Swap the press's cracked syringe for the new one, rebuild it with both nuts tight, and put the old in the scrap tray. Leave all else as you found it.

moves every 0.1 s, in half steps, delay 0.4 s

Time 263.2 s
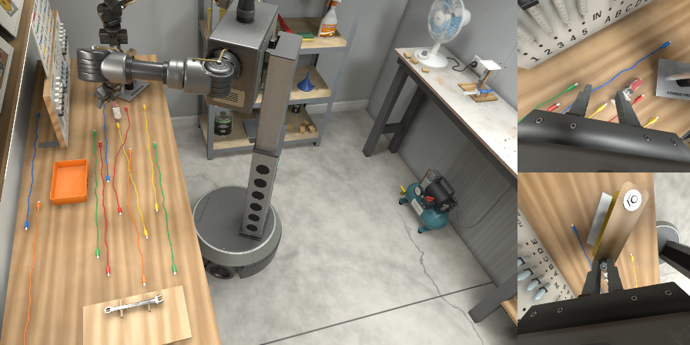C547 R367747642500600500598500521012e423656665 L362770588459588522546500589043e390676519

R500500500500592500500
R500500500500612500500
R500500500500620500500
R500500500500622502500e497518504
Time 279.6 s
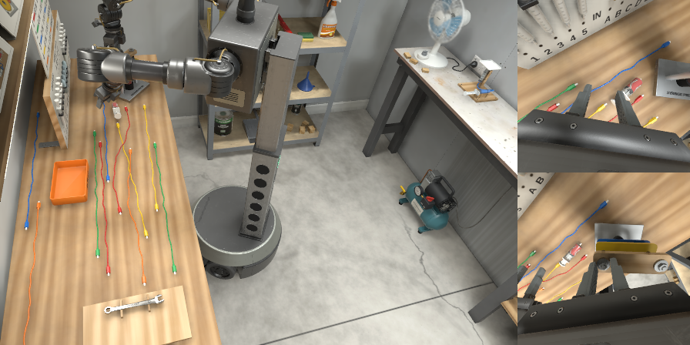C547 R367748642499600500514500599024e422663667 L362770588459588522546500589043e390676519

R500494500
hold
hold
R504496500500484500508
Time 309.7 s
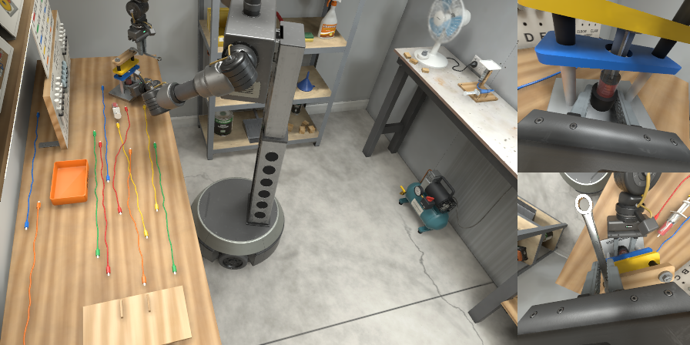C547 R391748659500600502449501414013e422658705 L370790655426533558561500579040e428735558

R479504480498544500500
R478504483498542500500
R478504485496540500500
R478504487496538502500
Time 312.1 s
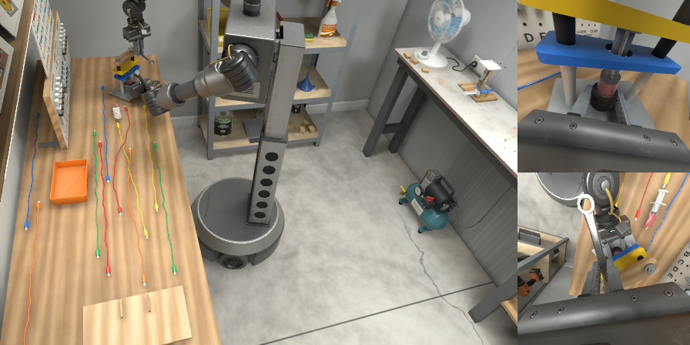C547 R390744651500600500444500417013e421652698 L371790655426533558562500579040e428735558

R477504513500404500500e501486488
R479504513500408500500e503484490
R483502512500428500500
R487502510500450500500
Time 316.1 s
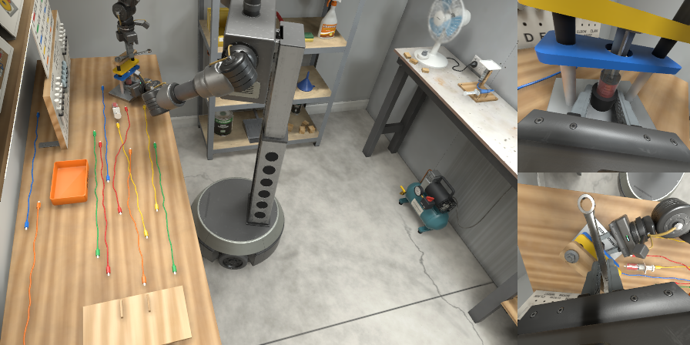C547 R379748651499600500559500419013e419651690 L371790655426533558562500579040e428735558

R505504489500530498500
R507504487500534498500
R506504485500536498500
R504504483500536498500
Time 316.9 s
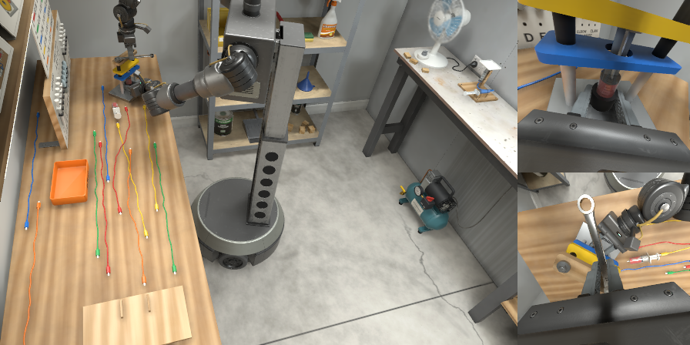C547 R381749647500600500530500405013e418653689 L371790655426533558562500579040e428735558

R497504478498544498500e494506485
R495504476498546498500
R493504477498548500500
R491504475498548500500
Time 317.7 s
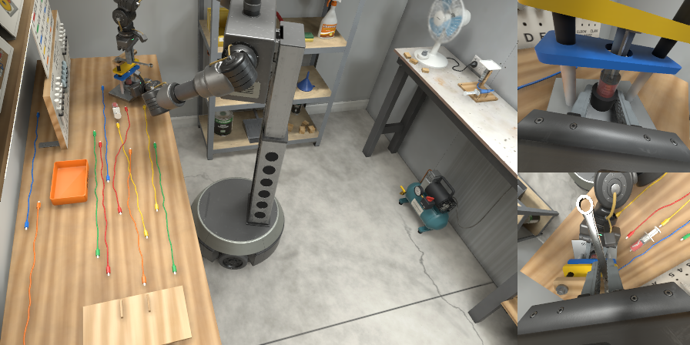C547 R382749639500600501474501403013e416656684 L371790655426533558562500579040e428735558

R481504478498548500500
R479504480498548500500e495506478
R479504480498548500500e497498476
R478504483498548500500e497498478
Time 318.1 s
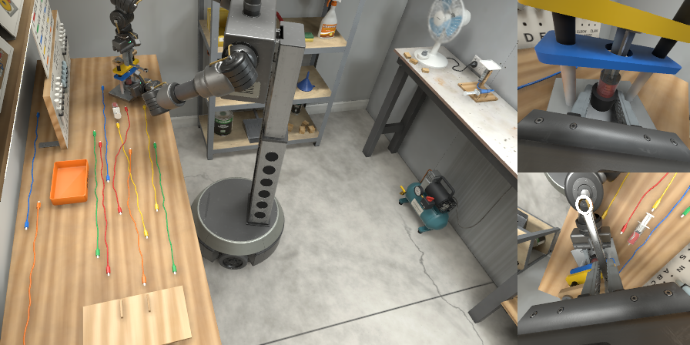C547 R381749635500600501447501415013e415658680 L371790655426533558562500579040e428735558

R476504483498546500500e495508478
R476504485498544502500e496510484
R474504487498544502500
R474504489498542502500 L498514502
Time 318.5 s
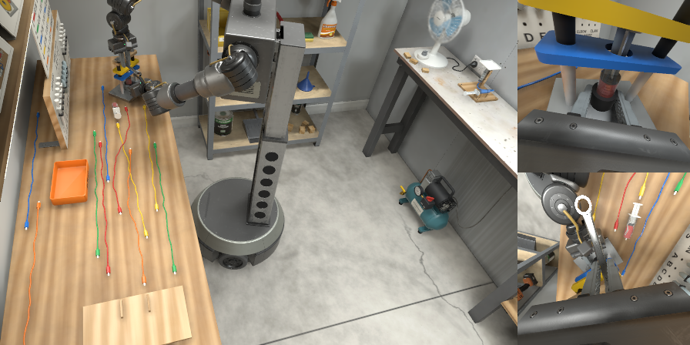C547 R378749632501600501426501433013e414658675 L371790655426533558562500579040e428735558

R475504491498540502500
R475504491496538502500e499502488
R475504493496536502500e501496488 L498514502
R479504496498526502500e501496492
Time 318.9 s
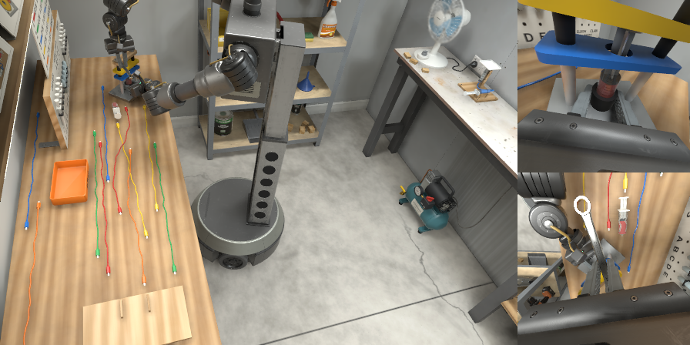C547 R376749630501600501413501450013e413660672 L371790655426533558562500579040e428735558

R482504498
hold
hold
R488504501498502502500
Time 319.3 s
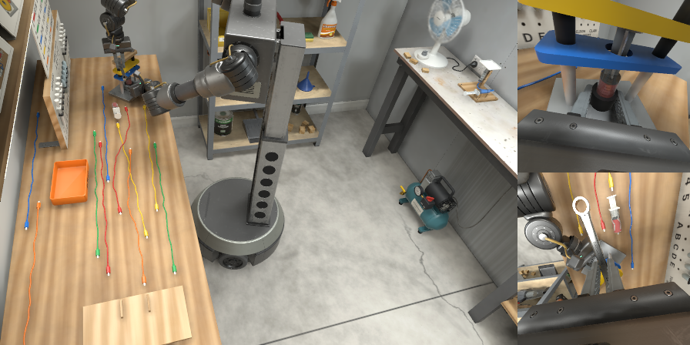C547 R374749628501600501406501467014e413660669 L371790655427533559563500578040e428735557

R492504503498494502500
R497504504498488502500 L497510504
R501504506498488502500 L497506504
R506502499498492500500 L497502504
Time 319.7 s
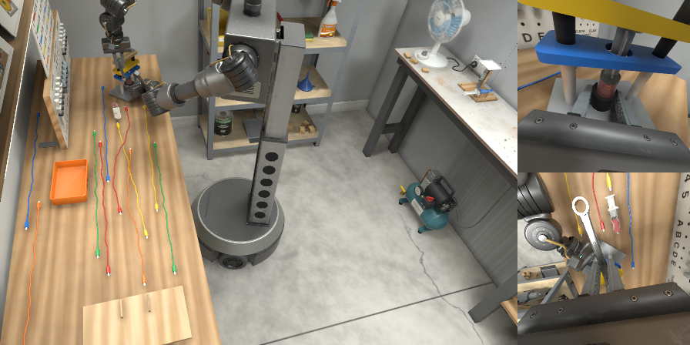C547 R374749628501600501406501467014e413659669 L371790655427533560563500578040e428735557

R513500490500496500500 L496500502498494498510
R518490482 L496498502
R518480484 L498498502
R518472500 L511500495
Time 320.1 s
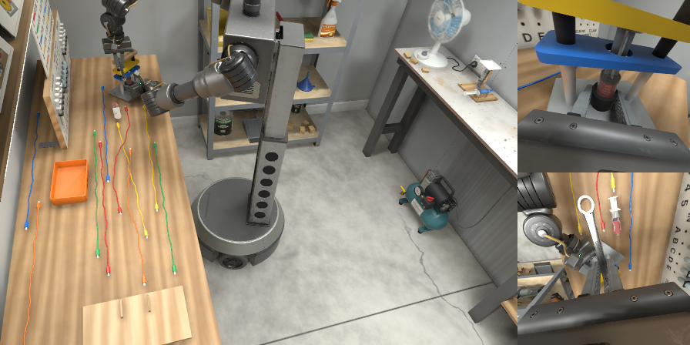C547 R374749628500600500409500459013e414659671 L371790655427533559563500578040e427735557

R519472520 L522500483
R524474551 L533498474
R532478581 L542494465
R538478600e529476605 L555490455
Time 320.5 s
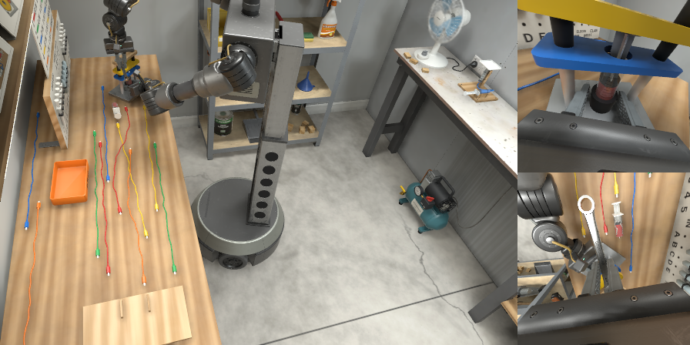C547 R378746626500600500409500459013e414656671 L371789655426534558561500579050e427735557

R541476608e537474606 L562484450500502500496
R540476600e542474598 L549480454496506498500
R537478588 L525480455490512497500
R526484565 L493474455479524492500
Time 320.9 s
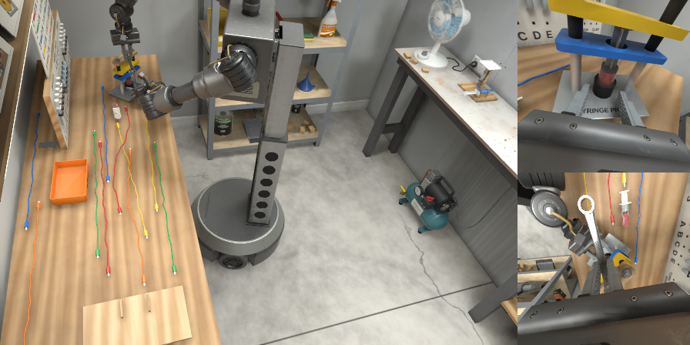C547 R384741640500600500409500459013e418652688 L380788648426534557561500579050e426735549

R515490542 L468470449468534486500e444400420
L452468435457538479500e438364433
R500500504 L448476420450538472500e446356454
R500500500 L451492407447532464500e461370480
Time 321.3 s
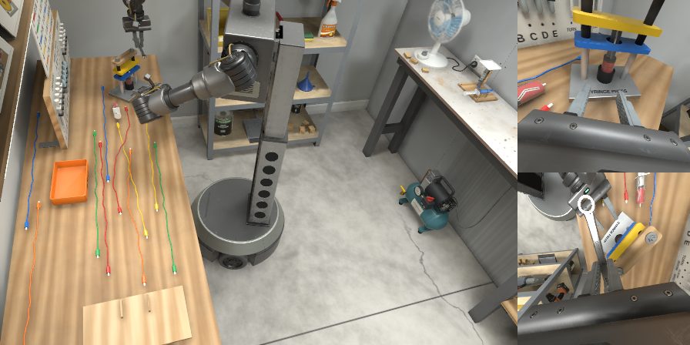C547 R391736659500600500409500459013e426648705 L386784639432541561568504573046e420728537

L450506399445526458500
L456516403447516460500
L463518414453508463500
L474516437466504472500
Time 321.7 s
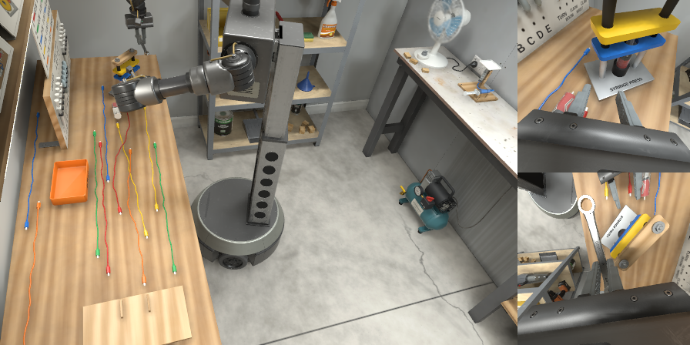C547 R391736661500600500409500458013e427647707 L376779624457570558585510551046e410702526

L485510459478500481500
L493506479489500489500
hold
hold
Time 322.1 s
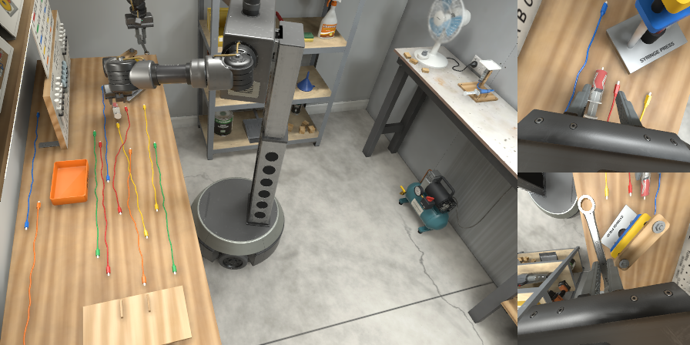C547 R391736661500600500409500459013e427647707 L369783607481592536591502542046e407690533

hold
hold
hold
R502498500
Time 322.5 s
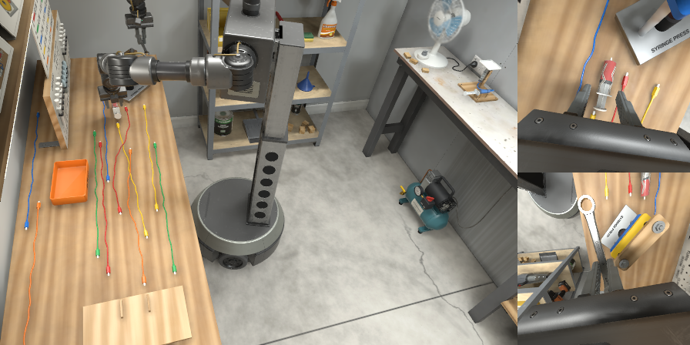C547 R391736661500600500409500458013e427647707 L368784604486594531591500541046e407689536

R504498498
hold
R502498498
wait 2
L500506504492500497497
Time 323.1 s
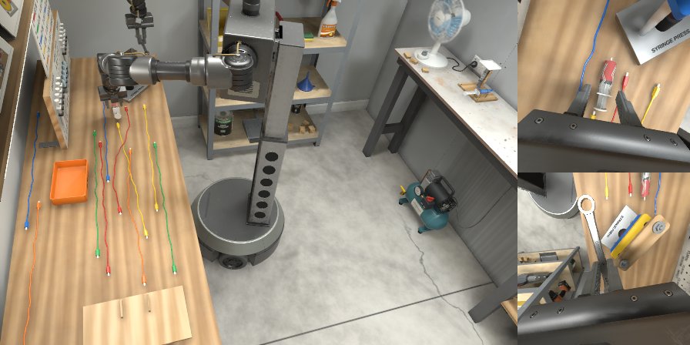C547 R392736661500600500409500459013e427647707 L368784604486594531591500542046e407689536

L499512510485502494500
L500520518481502492500
L500526518481502492500
R500500502 L500532514
L497534508
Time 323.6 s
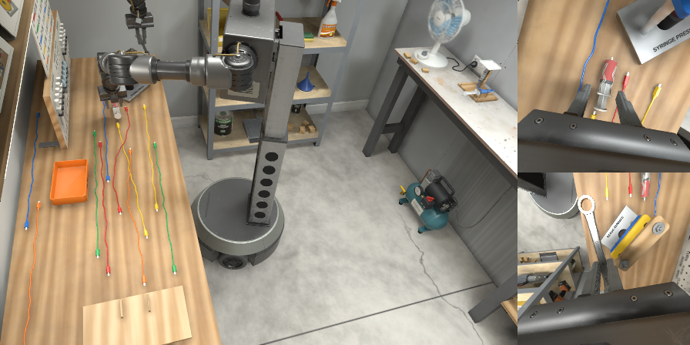C547 R392736660500600500409500458013e427647707 L368785605488596527591500541043e407689541

L498532504
L498524502
L500516502
hold
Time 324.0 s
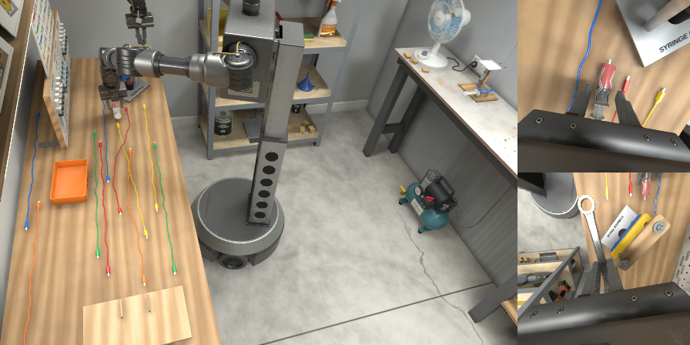C547 R392736661500600500409500459013e427647707 L368791608492598518592500540043e409693554

hold
L500500500500500500477
hold
hold
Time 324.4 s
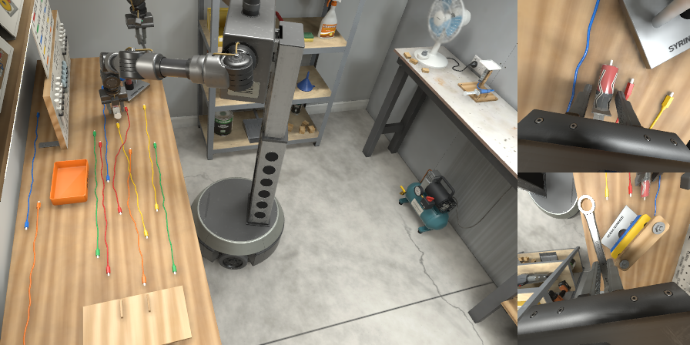C547 R392736661500600500409500458013e427647707 L367795608492598519592500540043e410696556

hold
hold
hold
hold
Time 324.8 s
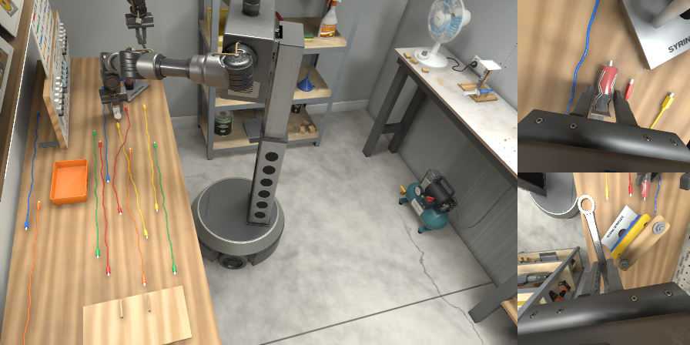C547 R392736661500600500409500459013e427647707 L367795608492598519592500540028e410696556

L500500500500500500490
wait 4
L500488498
L500474498
L499456494
L502446486
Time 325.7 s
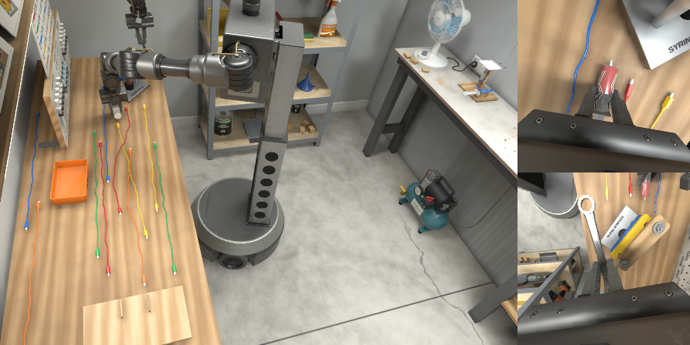C547 R392736661500600500409500458013e427647707 L367795609492598519592500540027e410696556

L501454460498498500500
L500470432498496498500
L499482409500496498500
L497482396500496498500
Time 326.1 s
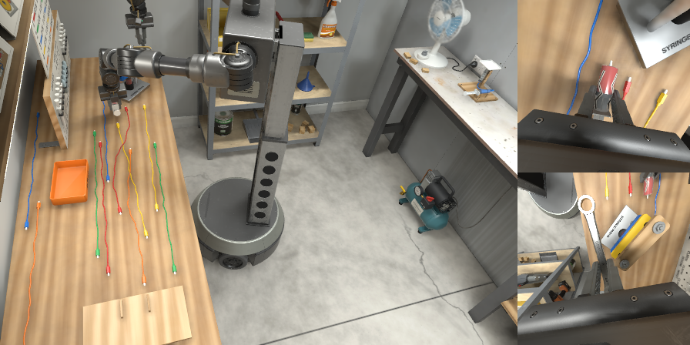C547 R392736661500600500409500458013e427647707 L367787607492598519592500540027e409690552

L499484389498496500500
L499484389498494500500
L497486388500494498500
L495486390500494498500
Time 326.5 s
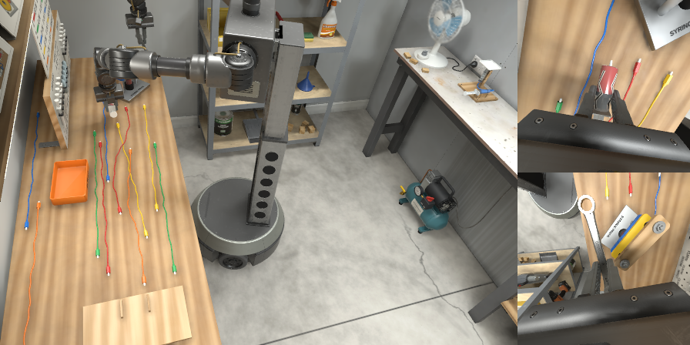C547 R392736661500600500409500459013e427647707 L367782590492598517590500543027e407685535

L493490390
L489490391500496500500
L487492391500494500500e522486429
L485496391500494500500e520488435
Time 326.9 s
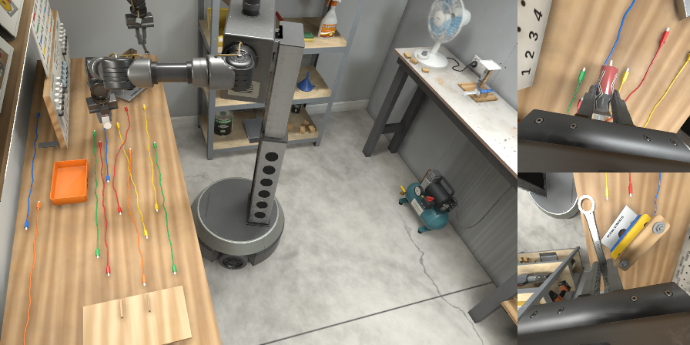C547 R392736661500600500409500459013e427647707 L367779567491598516589500546027e409681515

L481498392500494500500e521494443
L479500394502494500500e522500447
L475502394502494502500e520504451
L473506392502494502500e518506462
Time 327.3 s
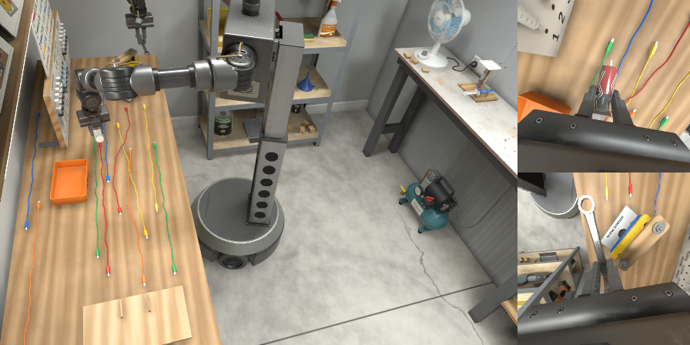C547 R392736661500600500409500458013e427647707 L365778545491598516587500549027e414678500

L473506394502494502500
L471506397
L474506404500496502500e508524485
L476504414500494504500
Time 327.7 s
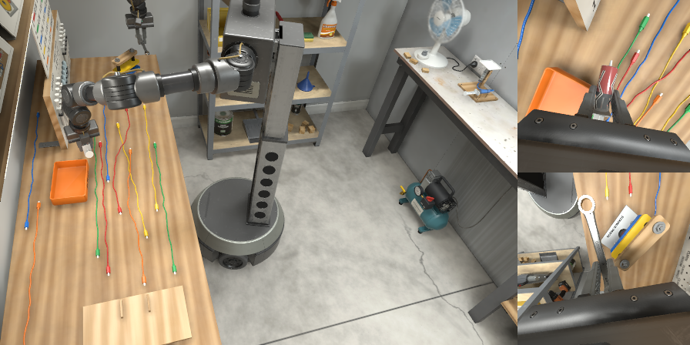C547 R392736661500600500409500458013e427647707 L360778523490598517585500553027e418679491

L484504437
L489502463
L496500482500500500500
hold
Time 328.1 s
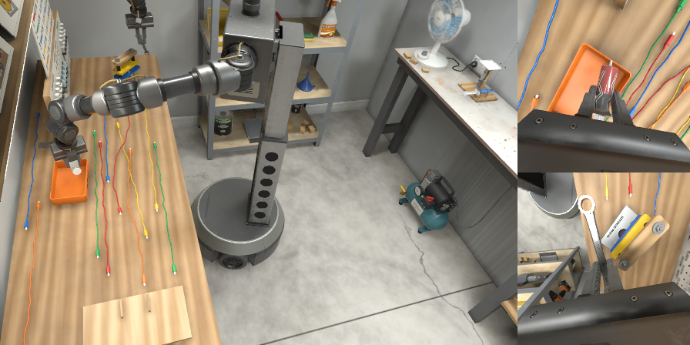C547 R392736661500600500409500459013e427647707 L355780502488598518583500556027e420683487

hold
hold
L500510500
L498522500
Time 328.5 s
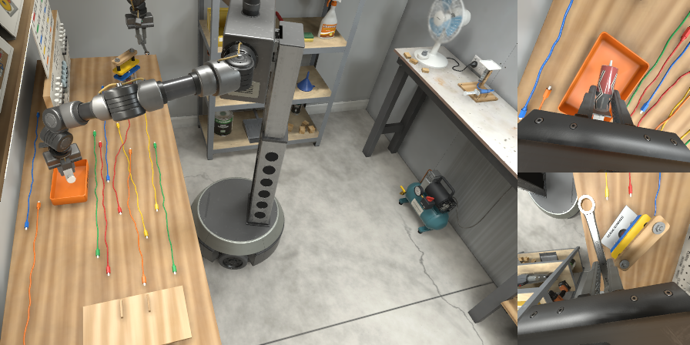C547 R392736661500600500409500458013e427647707 L353780497487597518583500556027e420684487

L498538500
L498546500
L500546500500498500500
L500540500
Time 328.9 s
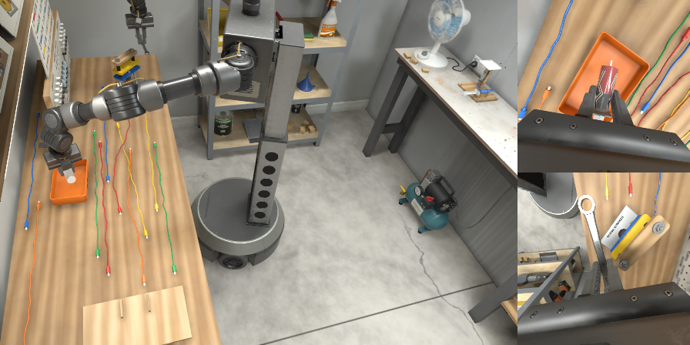C547 R392736661500600500409500458013e427647707 L353781497487597518583500556027e420685488

L500528500
L500516500500500500513
L500506500
hold
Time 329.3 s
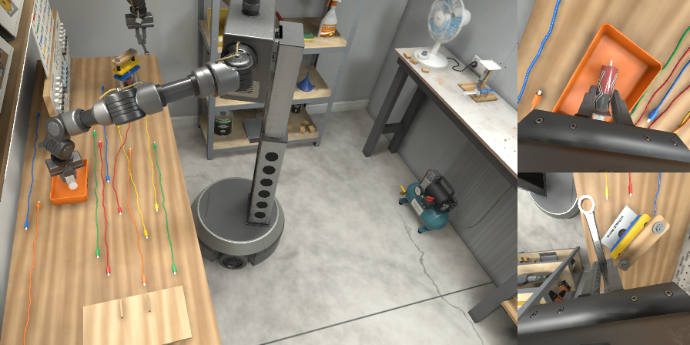C547 R392736661500600500409500458013e427647707 L353791497487597519582500557027e419693492

hold
hold
hold
L502488498
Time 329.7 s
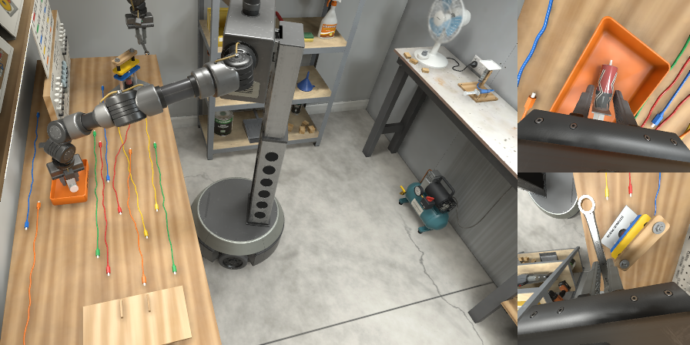C547 R392736661500600500409500459013e427647707 L353793497487597519582500557040e418695493

L503474496
L505454493
L507440493
L505424495
L503420496
L502434498
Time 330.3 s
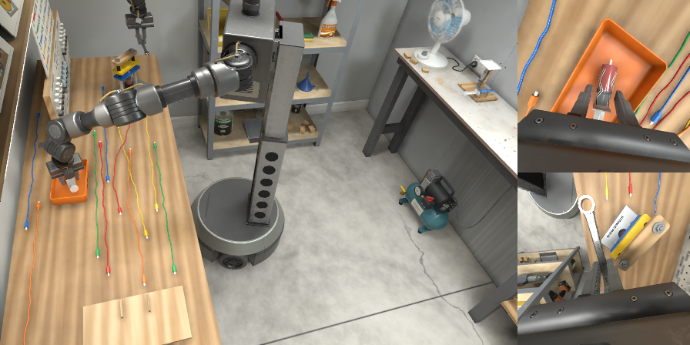C547 R392736661500600500409500459013e427647707 L353790497487597518582500557040e419691490

L500458500
L500480502
hold
hold
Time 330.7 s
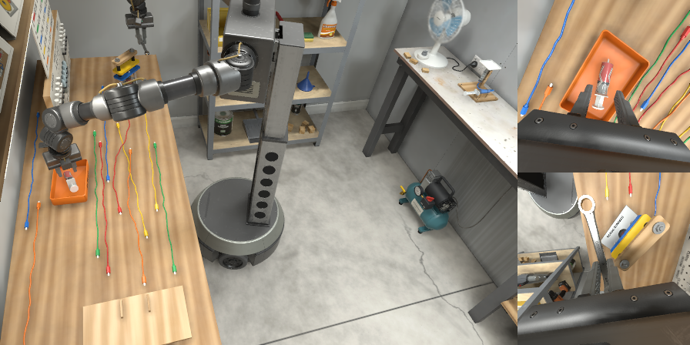C547 R392736661500600500409500459013e427647707 L354775496487597518582500557040e422680485

hold
hold
hold
B500500501
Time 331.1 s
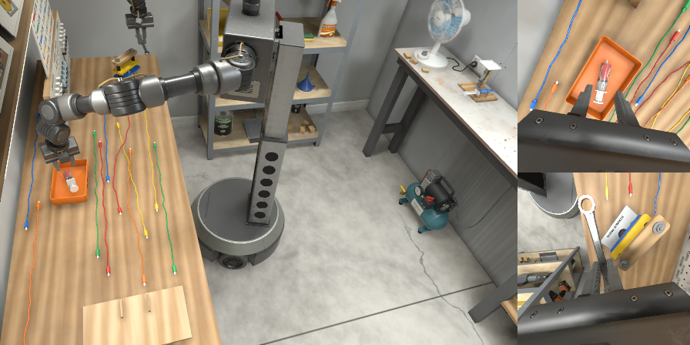C547 R392736661500600500409500458013e427647707 L354771496487597519582500557040e422678485

B500500506
B500500514
B500500522
R500498496500498500500 L502500496 B500500529
B500500536
L502500496 B500500543
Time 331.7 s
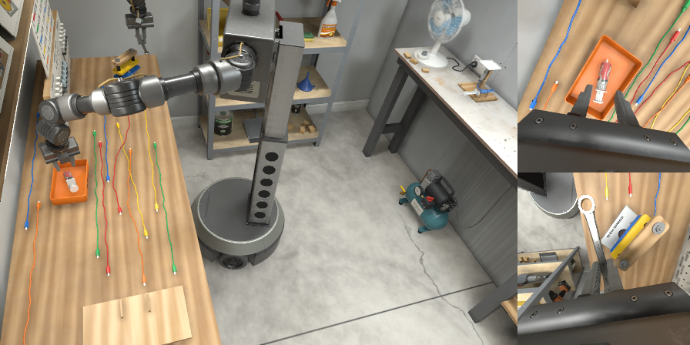C547 R392736660500600500409500458013e426647707 L354771495487597518582500557040e422678484

R502500498 L502500498 B500500550
B500500556
R502498498 B500500562
L504500498 B500500567
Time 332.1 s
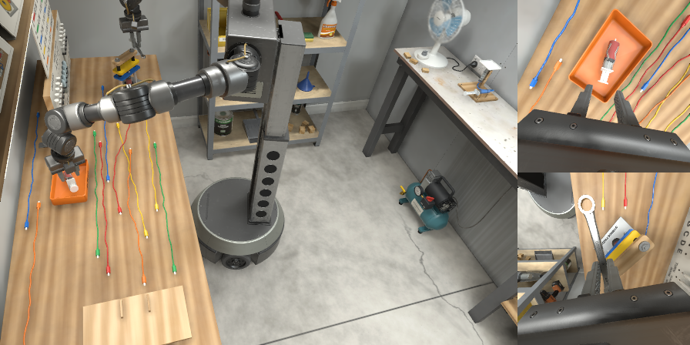C547 R386736648500600500414500449013e415647695 L365771480486597517576500565040e436678474

B500500571
B500500576
B500500579
L502498500 B500500583
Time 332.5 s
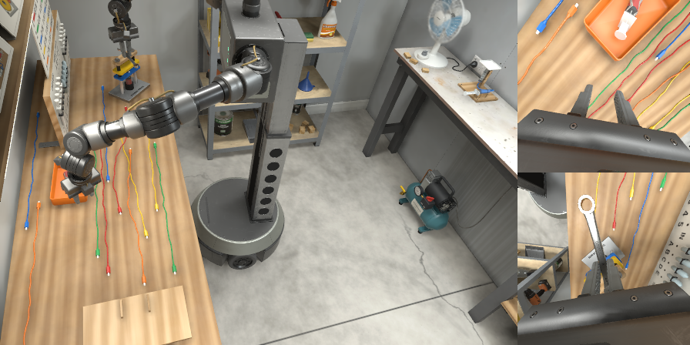C547 R380736625500600500424500436013e400647676 L387771456483597515564500576040e459678461

B500500585
R502498498 B501500587
B501500588
B500500589
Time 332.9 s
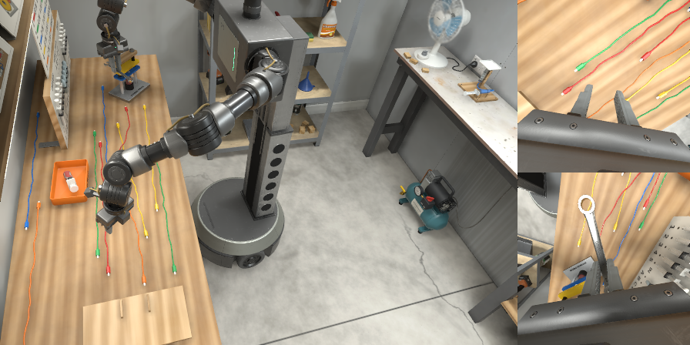C547 R378736597500600500437500422013e389647654 L418771432481597511549500587040e483678452

B500500589
B500500589
B500500588
B500500586
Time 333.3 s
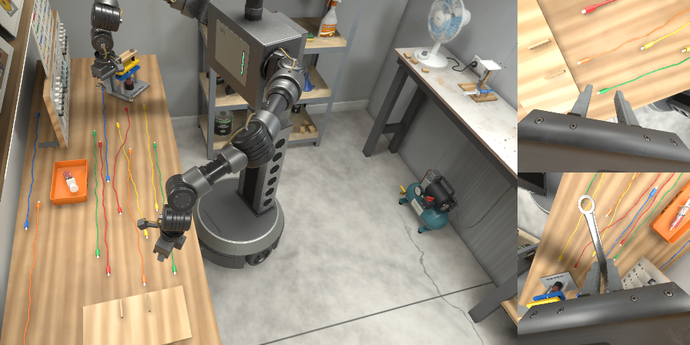C547 R385736557500600500461500408013e379647611 L468771410478597505523500597040e530678448

B500500582
R498500502 B500500578
B500500575
B500500571
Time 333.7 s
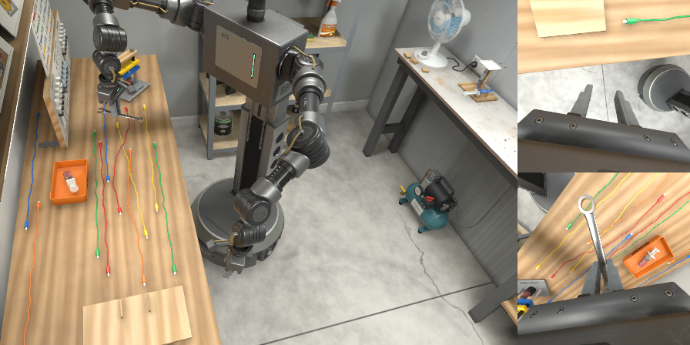C547 R400736525500600500486500401013e381647575 L518771403478597500497500600040e568678455

B500500566
L498500500 B500500559
B500500554
R498500502 B500500547
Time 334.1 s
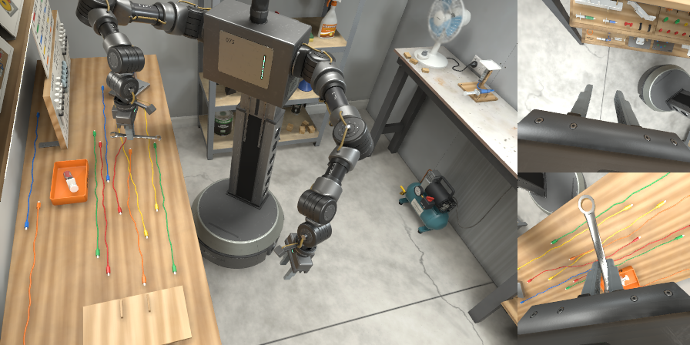C547 R417736502500600500505500400013e387647552 L557771406478597495478500598040e592678465

B500500541
L498498500 B500500535
R498498502 B500500527
L498500500 B500500519
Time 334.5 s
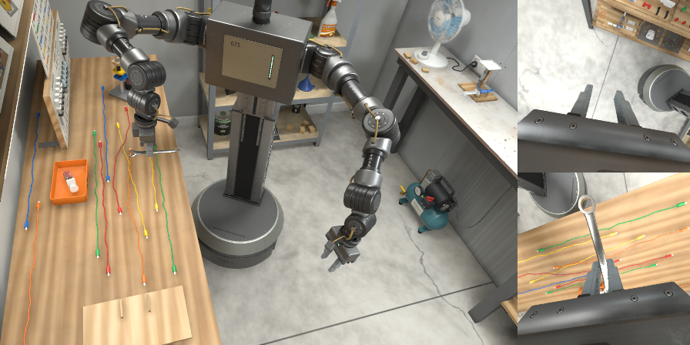C547 R438736484500600500524500403013e400647525 L593771416479597491459500591040e618678482

B500500512
R496500500 L494498499 B502500506
B511500505
B525500509
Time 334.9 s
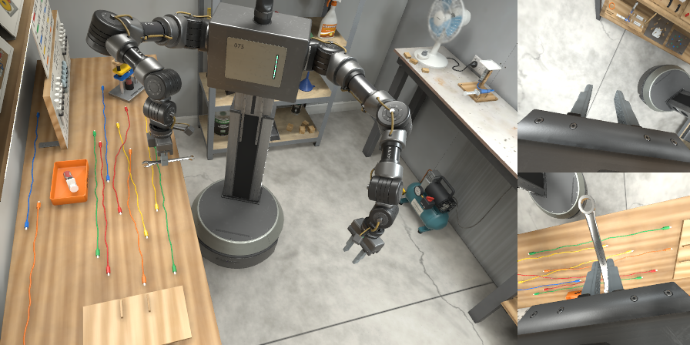C547 R449736477500600500533500406013e406647516 L610771424480597489451500587040e628678491

B539500515
B548501519
B548501519
B539500515
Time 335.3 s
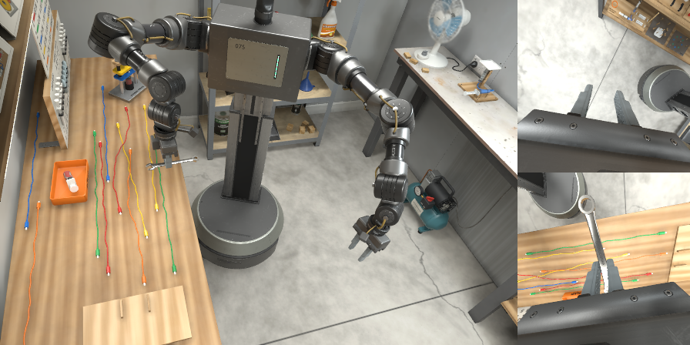C547 R451735474500600500535500406013e407647509 L613770424481597488449500586040e629678488

B523500508
hold
B501500502
L501486524 B501500500
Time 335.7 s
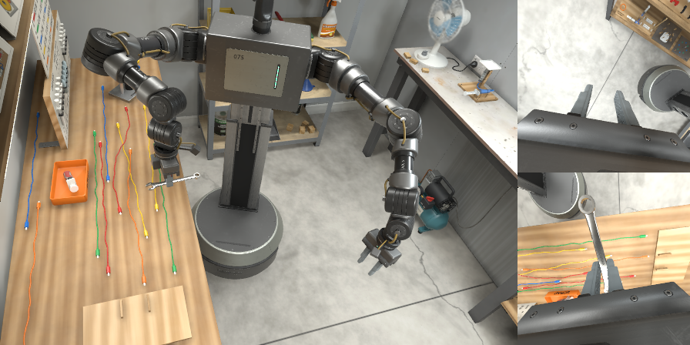C547 R456736450500600501540501408013e411647485 L620772408481598488445499583040e633678476

B502500500
B503500501
B505500501
B506500502
